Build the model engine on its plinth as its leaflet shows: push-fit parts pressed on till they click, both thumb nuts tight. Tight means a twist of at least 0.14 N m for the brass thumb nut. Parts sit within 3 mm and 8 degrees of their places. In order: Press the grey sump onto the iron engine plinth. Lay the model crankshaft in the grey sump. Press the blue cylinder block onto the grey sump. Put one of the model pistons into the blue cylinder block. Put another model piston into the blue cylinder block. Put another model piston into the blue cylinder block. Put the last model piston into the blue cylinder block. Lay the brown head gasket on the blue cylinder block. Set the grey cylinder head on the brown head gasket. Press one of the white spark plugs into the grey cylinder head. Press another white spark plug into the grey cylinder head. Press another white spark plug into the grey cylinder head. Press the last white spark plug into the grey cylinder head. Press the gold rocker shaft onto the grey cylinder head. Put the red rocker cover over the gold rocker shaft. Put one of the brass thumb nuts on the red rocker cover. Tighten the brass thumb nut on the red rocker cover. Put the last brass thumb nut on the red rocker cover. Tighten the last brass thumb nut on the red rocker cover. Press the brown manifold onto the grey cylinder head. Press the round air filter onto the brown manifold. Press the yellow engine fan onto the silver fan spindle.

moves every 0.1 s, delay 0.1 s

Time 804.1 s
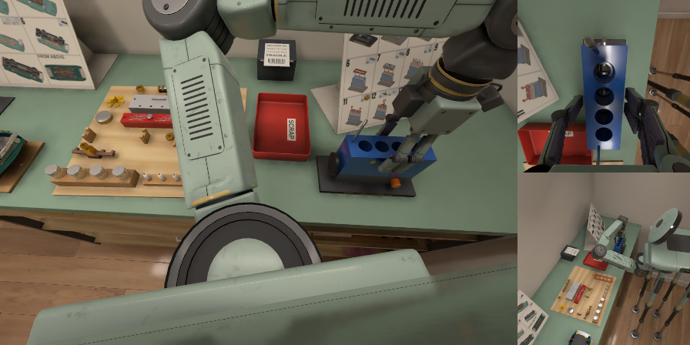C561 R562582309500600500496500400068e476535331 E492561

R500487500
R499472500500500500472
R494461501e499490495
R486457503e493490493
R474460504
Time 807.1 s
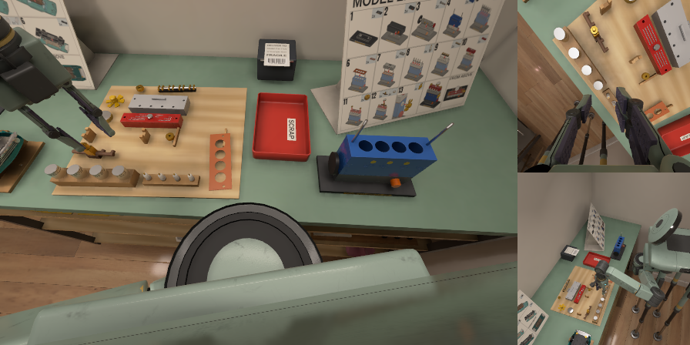C561 R420570308501600500559500581040e417538223 E492561

R447517497e498508497
R449517497500501501500e501498499
R450517496e499501502
R454517497
R465516499
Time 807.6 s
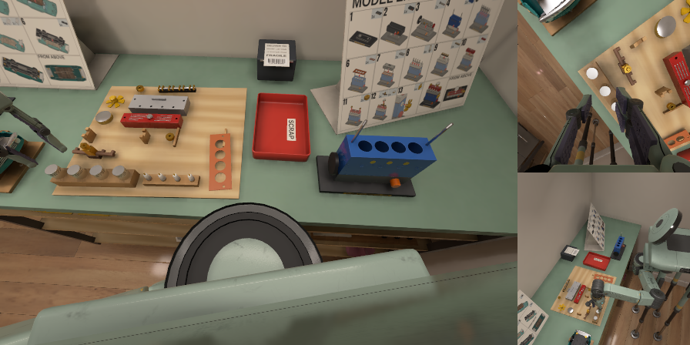C561 R394578306501600500558499581040e416541222 E492561

R477513500
R489509501
R497505501
R500503501
hold
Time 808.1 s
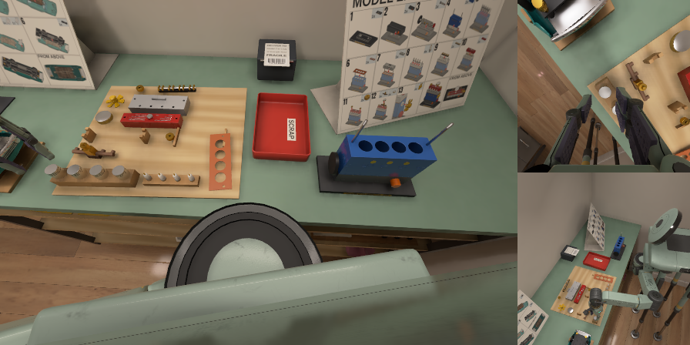C561 R383584305500600500559500581040e415545223 E492561

hold
hold
R501511501
R502521502
R501522501
R500515500
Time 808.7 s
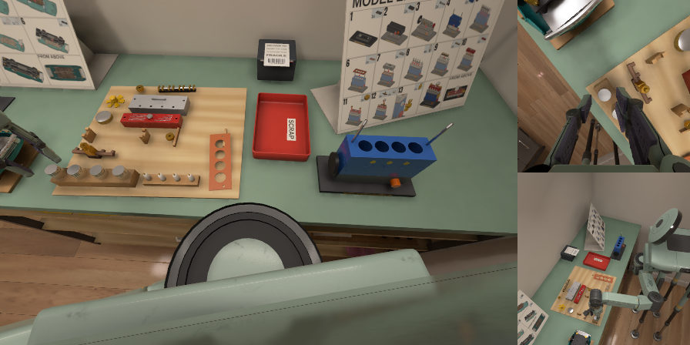C561 R383589305500600500559500581040e414547222 E492561

R500508500
hold
hold
R500499500500500500460
hold
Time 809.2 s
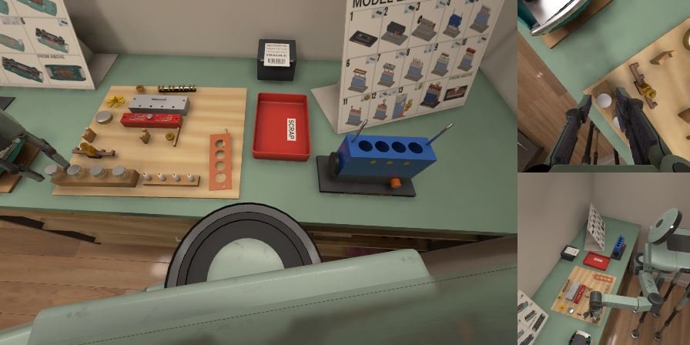C561 R383594305500600500559500581040e414549222 E492561

hold
hold
hold
hold
hold
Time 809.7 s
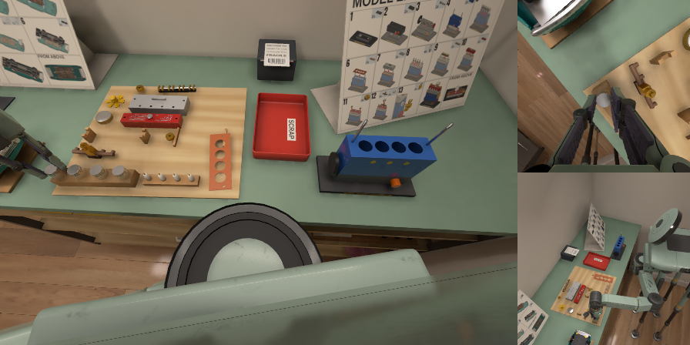C561 R383593305500600500559500581024e414549222 E492561

hold
R500499500
R500492500
R500484500
R500481500
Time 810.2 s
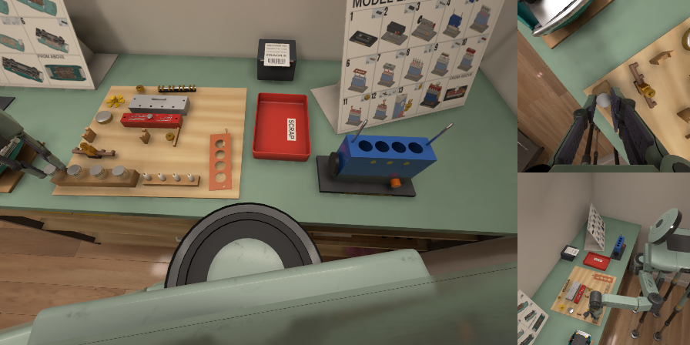C561 R383592305500600500559500581024e414549222 E492561

R500484500
R500490500
hold
hold
hold
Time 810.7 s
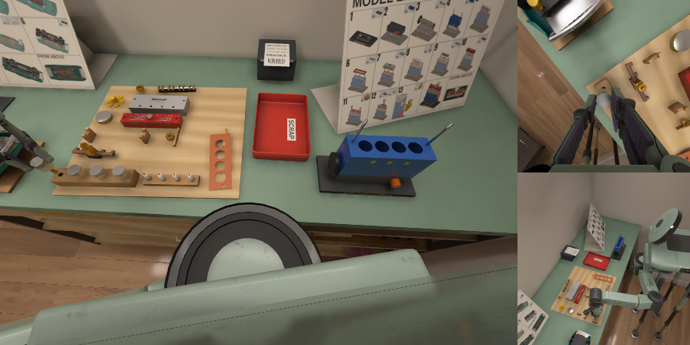C561 R383585305500600500559500581024e415545223 E492561

R505487503
R512474506
R524467511
R534468517
R542471520e501487515
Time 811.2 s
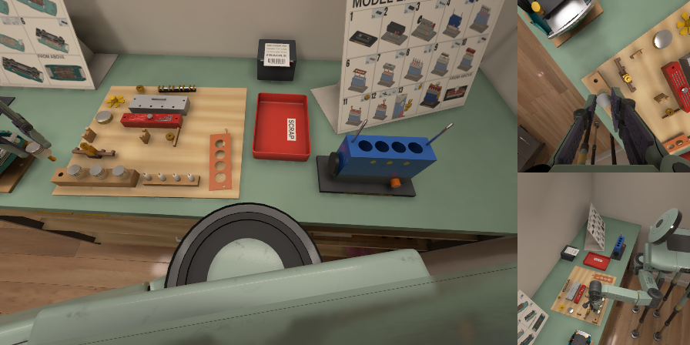C561 R391574309500600501559500581024e416540225 E492561

R546476519e499493515
R547481518e496499518
R549483518e496498520
R550485517e497497522
R551485515e497498525
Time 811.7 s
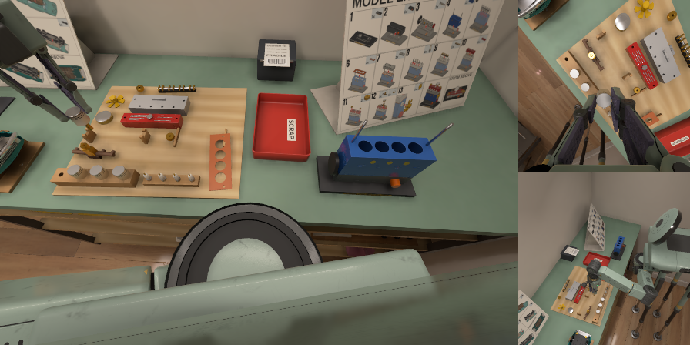C561 R414563318499600500559500581024e415536234 E492561

R551487513e497500527
R552488512500503499500e497501531
R553489511500514499500e498501533
R554489510500526499500e502495533
R553490508500533499500e506490530
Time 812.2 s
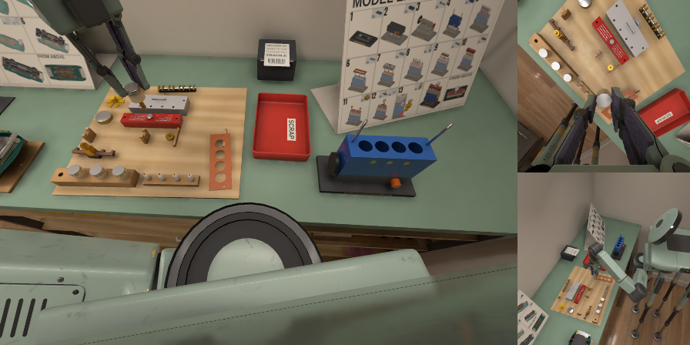C561 R445555326499600501570500572024e414535250 E492561

R554491506500536500500e508489531
R555491504500537500500e510489532
R555492503500537499500e511491535
R553493501499536499500e511495539
R554493499499536499500
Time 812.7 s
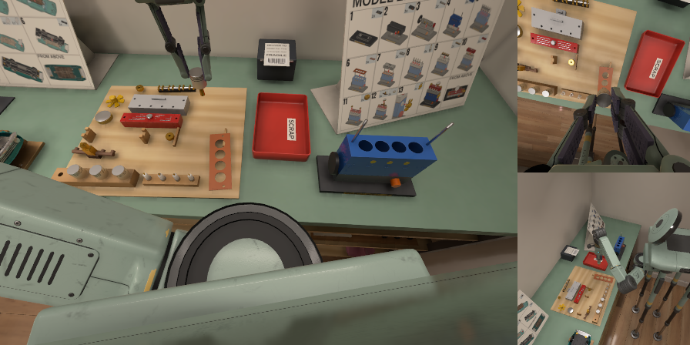C561 R475550329499600500599501512024e419529267 E492561

R555493498500537499500
R553494496500536499500
R554495493500537499500
R554495491500536499500
R554495489500536499500
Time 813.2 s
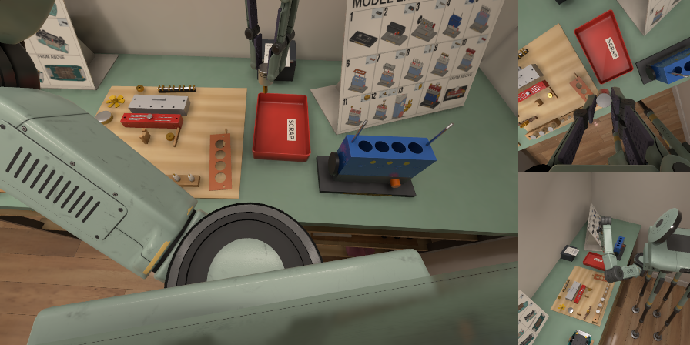C561 R505547326500600500584500445024e429526291 E492561

R553496488500536499500
R553497485500536500500
R553497483500536500500e544499537
R551498480500536499500e547505538
R548500479500534499500e548505532
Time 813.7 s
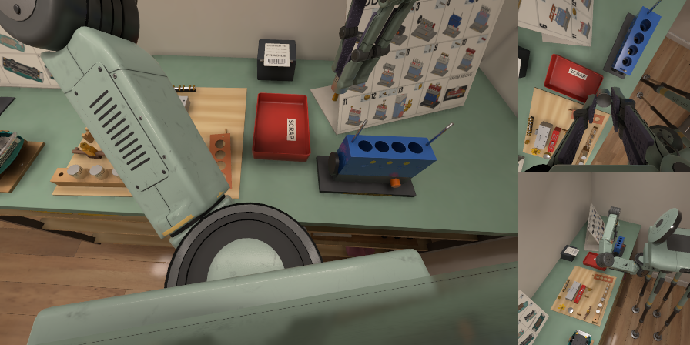C561 R534545318499600500529500404024e451524312 E492561

R540503480500525499500
R531506482499516499500
R518516489
R507527496500502499500
R500535500
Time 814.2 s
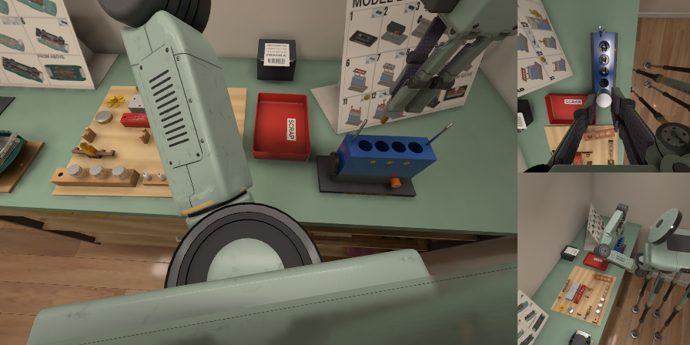C561 R551550310500600500495500400024e469525323 E492561

R499536501
R499531501
R499524500
R500516500
R500509500
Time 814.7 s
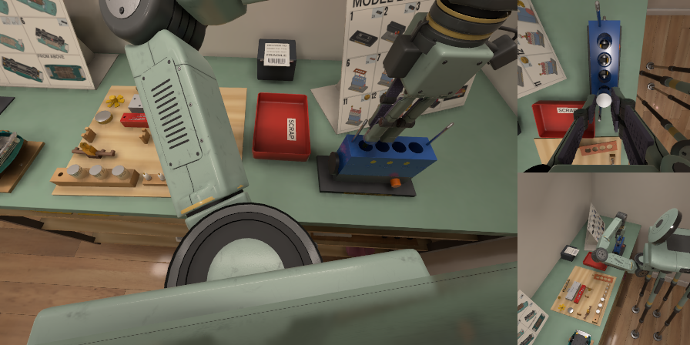C561 R551566310500600500495500400024e466532326 E492561

R500506500
R500504500
hold
hold
R500500500
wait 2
R500501500
R500502500
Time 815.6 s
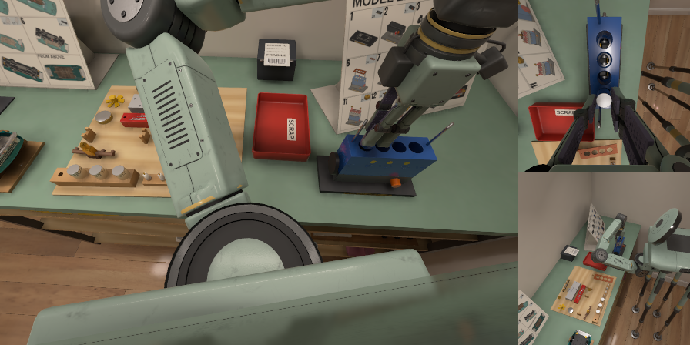C561 R551569310501600500495500400024e465533326 E492561

R500504500
R500507499
R500509499
R500510500
R500509500
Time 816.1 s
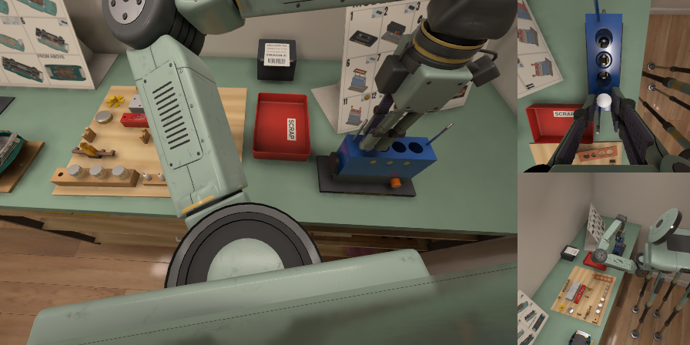C561 R551572310500600500495500400024e465534327 E492561

R500507500
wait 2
R500500500
hold
R500500500500500501510
hold
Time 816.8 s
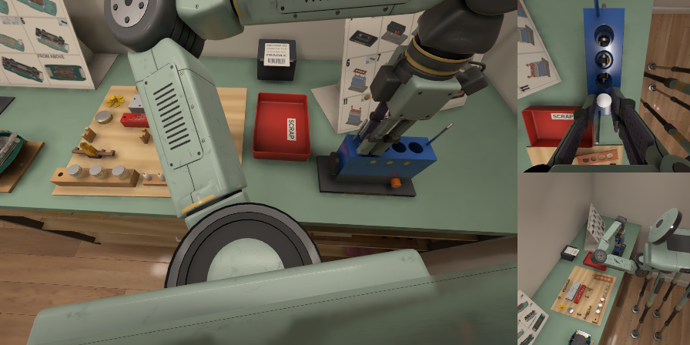C561 R551575310501600500495500400024e465536327 E492561

hold
hold
hold
hold
hold
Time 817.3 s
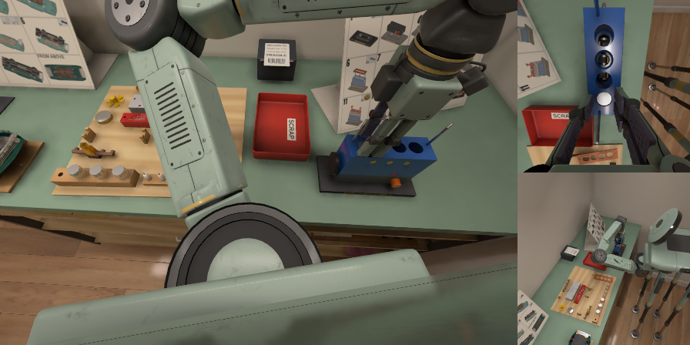C561 R551575310500600500495500400034e465535327 E492561

hold
R495494501500500500506
R488490502
R475493505
R462499508
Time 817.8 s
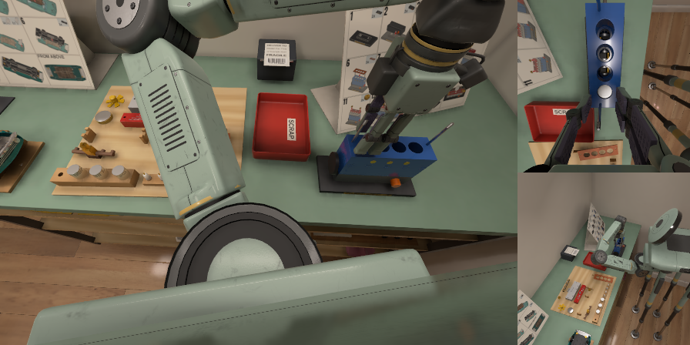C561 R548572310500600500495500400040e463535326 E492561

R452503510500499500500e452515479
R447504510500496500500e445508466
R447504509500484500500e443494449
R446504509499470501500e447491442
R447504508499464501500
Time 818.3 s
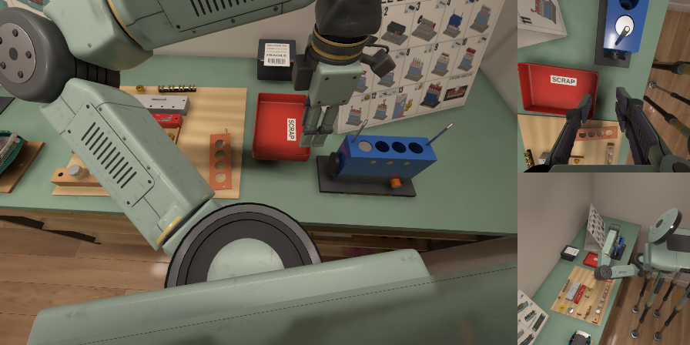C561 R520574315501600500512500401040e436540310 E492561

R447505508500462500500
R447505507500462501500
R447505506500462501500
R447505505500463501500
R446504505500462501500e485495439
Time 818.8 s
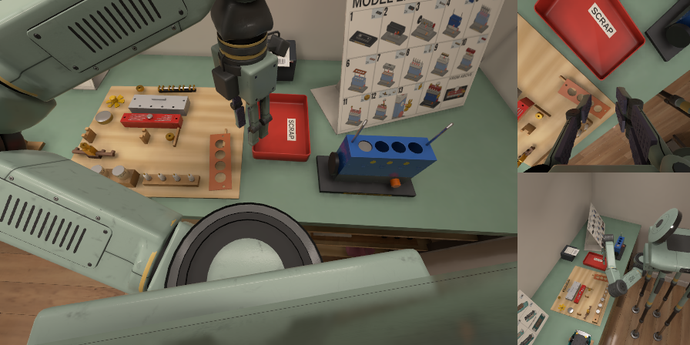C561 R491577319501600500575499433040e416542280 E492561

R445504504500462501500e494485436
R446504502500462501500
R447503501500462501500
R447503500500463501500
R446503498500463501500
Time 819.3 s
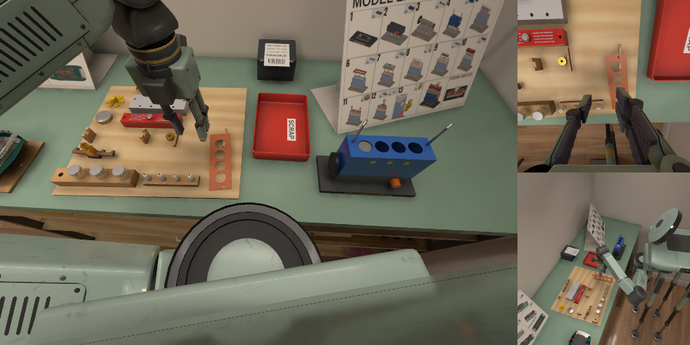C561 R461579320501600500600499500040e412540249 E492561

R446503497500463501500
R448502496500463501500
R446502494500462501500
R447502492500465501500
R446502490500469501500
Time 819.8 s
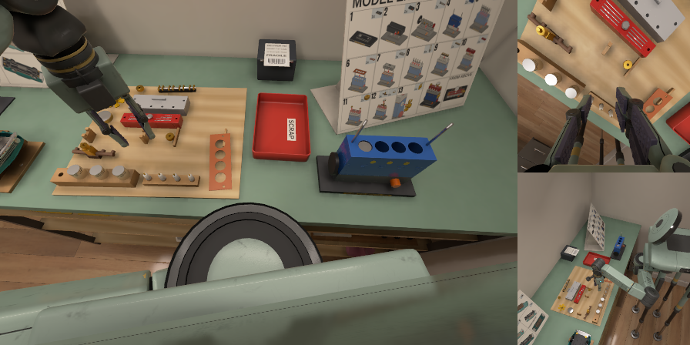C561 R431580317501600500576500566040e415538231 E492561

R448501488500482501500
R449501485500493501500
R452503483
R456504482
R468506486
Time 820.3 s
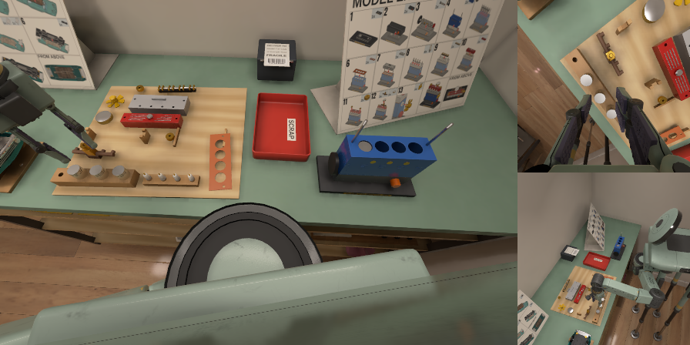C561 R403582308501600500558500582040e417541222 E492561

R480507490
R491507496
R497505500
R500502501
hold
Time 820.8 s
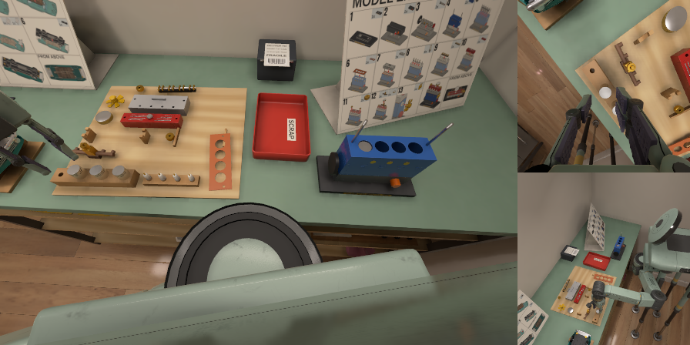C561 R395585305500600500558500581040e416544219 E492561

hold
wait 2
R502511501
R502522501501501500500
R501522501
R500516500
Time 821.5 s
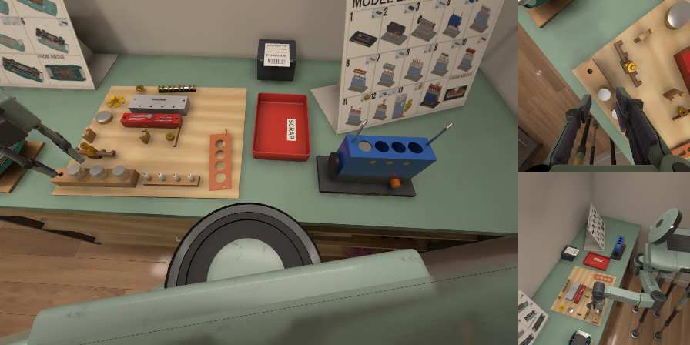C561 R396589305500600500559500581040e416546219 E492561

R501508500
hold
R500500500
R500500500500500500460
hold
hold
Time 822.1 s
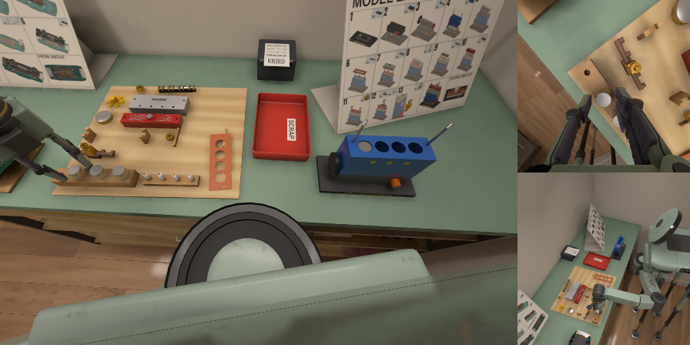C561 R396594305500600501559499581040e416548218 E492561

hold
hold
hold
hold
hold
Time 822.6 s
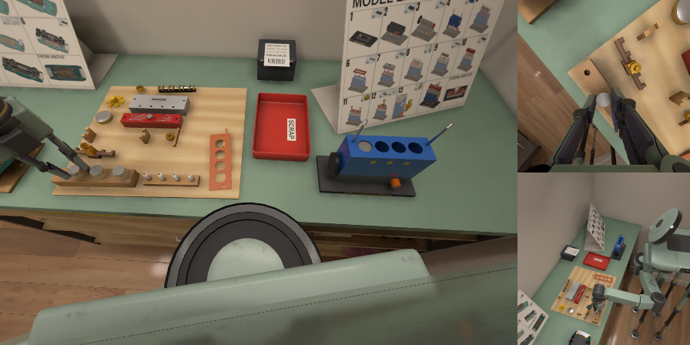C561 R396594305500600501559499581024e416548218 E492561

R500499500
R500491500
R500483500
R500482500
R500485500
